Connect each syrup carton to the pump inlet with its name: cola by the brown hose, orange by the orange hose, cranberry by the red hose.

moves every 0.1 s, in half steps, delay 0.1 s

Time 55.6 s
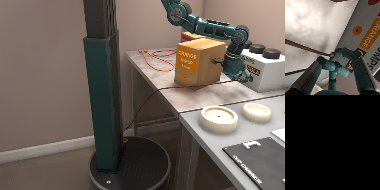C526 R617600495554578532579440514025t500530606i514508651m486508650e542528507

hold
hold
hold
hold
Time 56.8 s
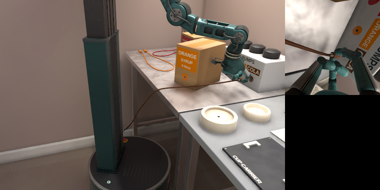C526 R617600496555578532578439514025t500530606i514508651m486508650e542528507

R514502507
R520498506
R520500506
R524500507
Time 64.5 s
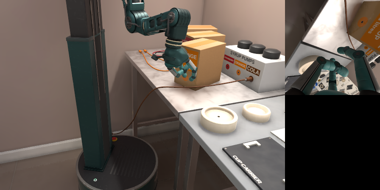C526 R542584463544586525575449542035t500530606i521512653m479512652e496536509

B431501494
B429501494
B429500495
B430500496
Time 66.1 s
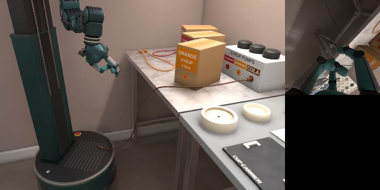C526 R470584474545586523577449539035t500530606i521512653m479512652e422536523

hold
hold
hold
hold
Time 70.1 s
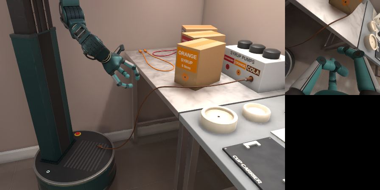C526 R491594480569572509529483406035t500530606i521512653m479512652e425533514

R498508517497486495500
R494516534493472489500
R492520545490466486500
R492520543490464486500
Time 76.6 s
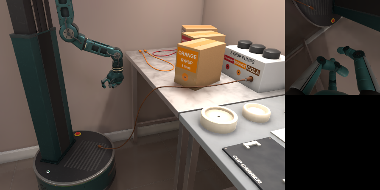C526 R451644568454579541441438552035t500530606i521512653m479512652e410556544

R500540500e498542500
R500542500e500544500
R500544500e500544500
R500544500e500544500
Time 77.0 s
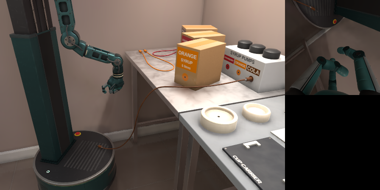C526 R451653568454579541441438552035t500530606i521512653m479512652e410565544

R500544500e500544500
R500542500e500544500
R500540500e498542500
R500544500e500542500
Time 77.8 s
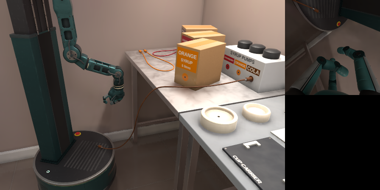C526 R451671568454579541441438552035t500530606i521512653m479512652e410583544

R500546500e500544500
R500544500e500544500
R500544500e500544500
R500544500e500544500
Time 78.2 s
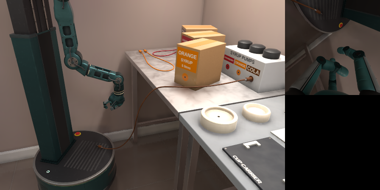C526 R451680568454579541441438552035t500530606i521512653m479512652e410592544

R500542500e500544500
R500544500e500544500
R500542500e498544500
R500544500e500544500
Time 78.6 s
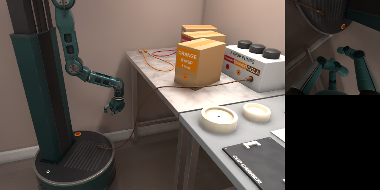C526 R451689568454579541441439552035t500530606i521512653m479512652e410601544

R500544500e500544500
R500546500e500544500
R500544500e500544500
R500542500e500544500
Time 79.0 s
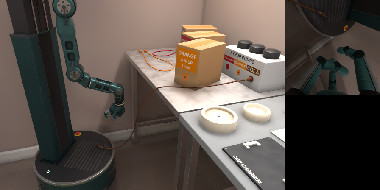C526 R451699568454579541441438552035t500530606i521512653m479512652e410610544

R500542500e498544500
R500542500e500544500
R500544500e500544500
R500546500e500544500
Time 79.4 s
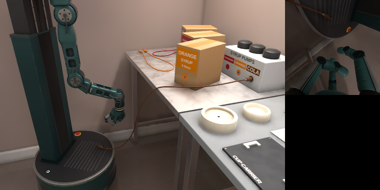C526 R451707568454579541441439552035t500530606i521512653m479512652e410619544

R500544500e500544500
R500542500e498544500
R500542500e498544500
R500540500e498544500
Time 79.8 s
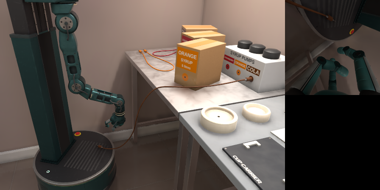C526 R451717568454579541441439552035t500530606i521512653m479512652e410629544

R500536500e496544499
R498530500e494540499
R498524500e496530499
R500516500e500518500
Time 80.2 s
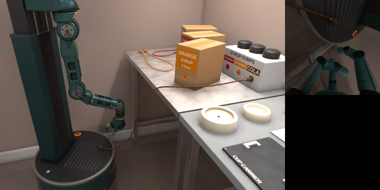C526 R451724568454579541441439552035t500530606i521512653m479512652e409638543

hold
hold
R500502500
hold
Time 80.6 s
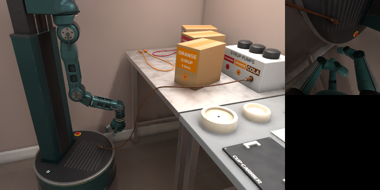C526 R451726568454579541441439552035t500530606i521512653m479512652e409640543

hold
hold
R472518484497500495500
R443536468492500492500
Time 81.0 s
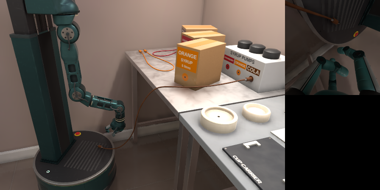C526 R451726568455579541441439553035t500530606i521512653m479512652e409640543

R424546458489502490500
R429546461489502488500
R441552469491502490500
R460554479494500493500
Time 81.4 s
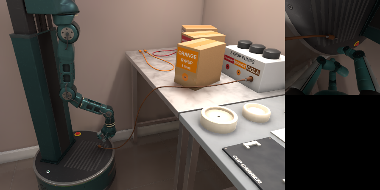C526 R436736560461585536437447557035t500530606i521512653m479512652e397639541

R481536488
R493514496498500499500
hold
hold
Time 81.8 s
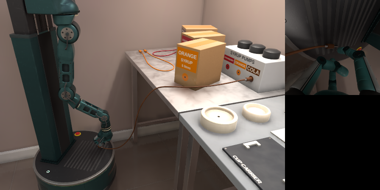C526 R432742558463586534436449558035t500530606i521512653m479512652e395639541

R502526500500498498500
R503554497498498499500
R504556499498498499500
R502538500
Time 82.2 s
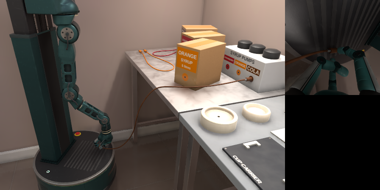C526 R433749557463587533435450558035t500530606i521512653m479512652e400639542

R500518500
hold
hold
hold
Ri487492498m513492498
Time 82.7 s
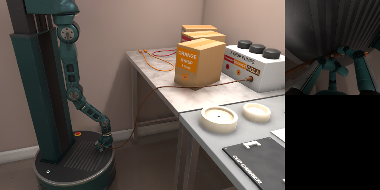C526 R433753558463587533435451558035t500530606i521512653m479512652e405640543

Ri480489489m519489490
Ri480488488m519489489
Ri480489487m520489487
Ri480489487m519489487
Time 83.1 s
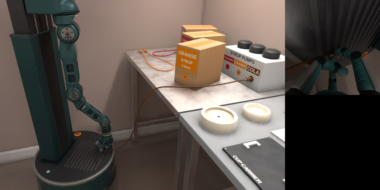C526 R433753558463587532435451558025t500530606i514508651m486508650e405640543

hold
Rm519489487
hold
hold
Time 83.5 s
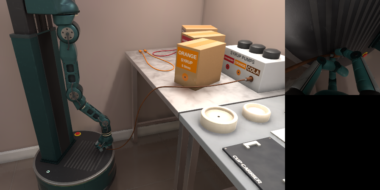C526 R433753558463587532435451558024t500530606i514508650m487508650e405640543

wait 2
R500498500
R500492500e500492500
R498484499e500482500
R498476500e502474500
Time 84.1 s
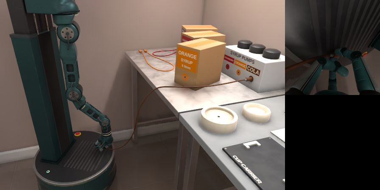C526 R433752558463587532435451558024t500530606i514508650m487508650e405639543

R500470500e502470500
R500464500e502464500
R500458500e500458500
R500452500e496456499
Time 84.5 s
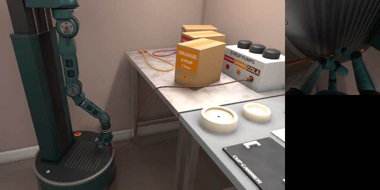C526 R433745557463587532435451558024t500530606i514508650m487508650e405633543

R500446500e487456499
R500448500e489456498
R500454500e496456499
R500458500e502458500
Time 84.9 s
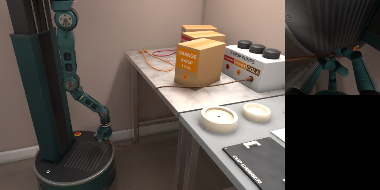C526 R433734557463587532435451558024t500530606i514508650m487508650e403624542

R500458500e502458501
R500458500e502456501
R500456500e502456500
R500456500e500456500
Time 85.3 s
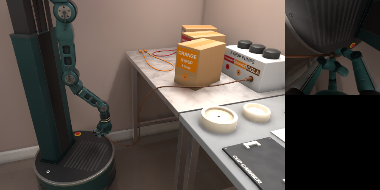C526 R433725557463587532435451558024t500530606i514508650m487508650e403615542

R500454500e498456500
R500456500e502456500
R500456500e500456500
R500458500e502458500
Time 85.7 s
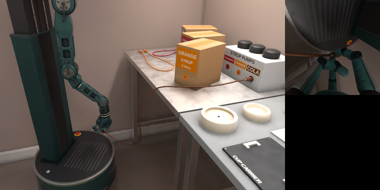C526 R433716557463587532435451558024t500530606i514508650m487508650e403606542

R500458500e502458500
R500456500e498456500
R502454500e498456500
R500456500e500456500
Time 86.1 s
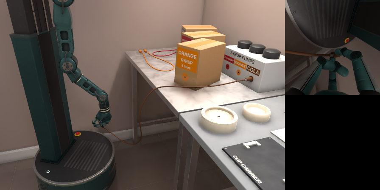C526 R433707557463587532435451558024t500530606i514508650m487508650e403597542

R500458500e504456501
R500456500e500456500
R500456500e500456500
R500458500e502456500
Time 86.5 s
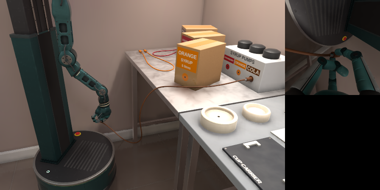C526 R433698557463587532435451558024t500530606i514508650m487508650e403587542

R500456500e500456500
R500456500e500456500
R500454500e498456500
R500458500e502456500
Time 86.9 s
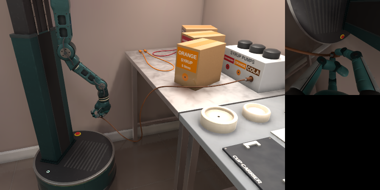C526 R433689557463587532435451558024t500530606i514508650m487508650e403578542

R500456500e500456500
R500456500e500456500
R500456500e500456500
R500458500e502456500
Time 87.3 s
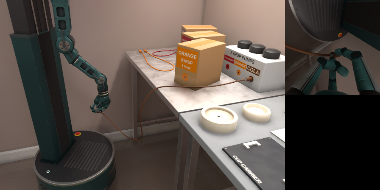C526 R433679557463587532435451558024t500530606i514508650m487508650e403569542

R500458500e502458501
R500456500e500456500
R500456500e500456500
R500456500e500456500
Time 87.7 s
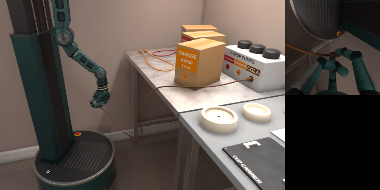C526 R433670557463587532435451558024t500530606i514508650m487508650e403560542

R500456500e500456500
R500454500e500456500
R500456500e500456500
R500458500e502458501
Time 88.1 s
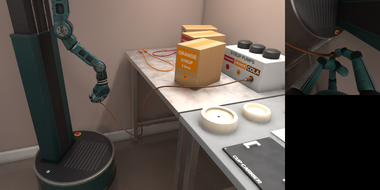C526 R433661557463587532435451558024t500530606i514508650m487508650e403551542

R500464500e509458502
R500472500e515460503
R500478500e511470502
R500484500e502482501
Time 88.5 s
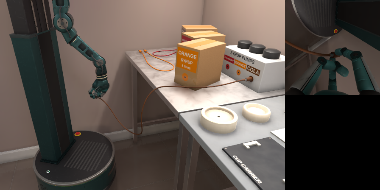C526 R433654557463587533435451558024t500530606i514508650m487508650e405542543

Re498492500
hold
R500498500
hold
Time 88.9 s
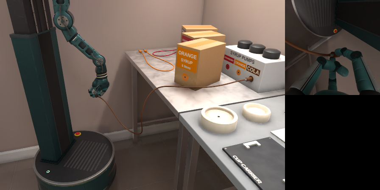C526 R433653557463587532435451558024t500530606i514508650m487508650e405540543

hold
R501498498500502500500
R512486489500516500500
R524474480500530500500
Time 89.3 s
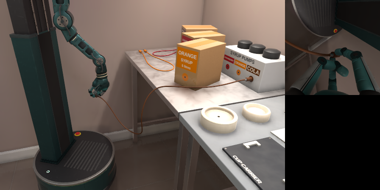C526 R433653557464587533436451559024t500530606i514508650m487508650e405540543

R531468474500538500500
R530468472500540500500
R530468472500540500500
R530466472500540500500
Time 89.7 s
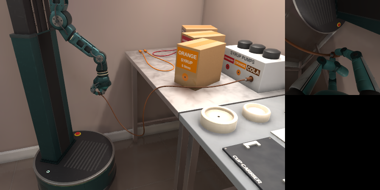C526 R440646552474587542454451574024t500530606i514508650m487508650e401540544

R534466471500540498500
R532466470500540498500
R530464470500540500500
R529464468502540500500
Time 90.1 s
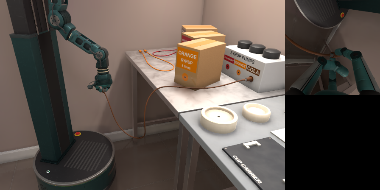C526 R447639546489587548477451584024t500530606i514508650m487508650e399539546

R529464468502538500500
R529464468502538500500
R529462468502540500500
R529462466502540500500
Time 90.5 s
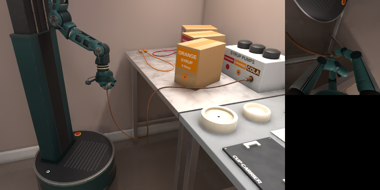C526 R453631540503586550501450586024t500530606i514508650m487508650e399539547

R529462464501538498500
R529462464501538498500
R527462467504540499500
R527460467504540499500
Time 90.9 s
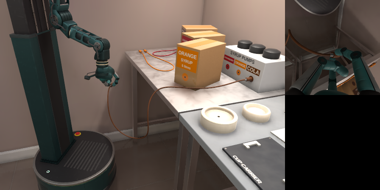C526 R460623533519585548524448582024t500530606i514508650m487508650e400539548

R527460465503540497500
R526460463503538497500
R526460463504540499500
R526460463504540499500
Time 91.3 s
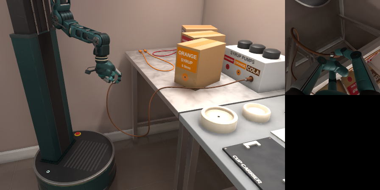C526 R466615525533584543546446570024t500530606i514508650m487508650e402539548

R526460463503540497500
R526460463503538497500
R524458463503538497500
R524458463503538497500
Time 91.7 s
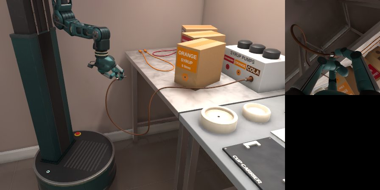C526 R472607517546582534563443553024t500530606i514508650m487508650e404540547

R524458463503540497500
R524458461503540497500
R524460461503540497500
R526458461505538497500
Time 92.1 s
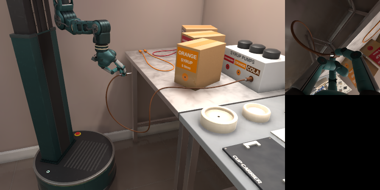C526 R477598509556580521574441532024t500530606i514508650m487508650e407540545

R524458461505538497500
R522460464503536497500
R513474478502524500500
R506490492
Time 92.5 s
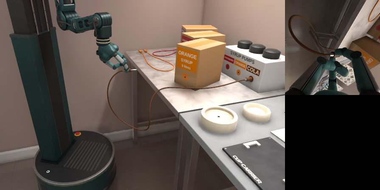C526 R482589501561579507578438510024t500530606i514508650m487508650e411540542

hold
hold
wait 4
B500500501
B504500507
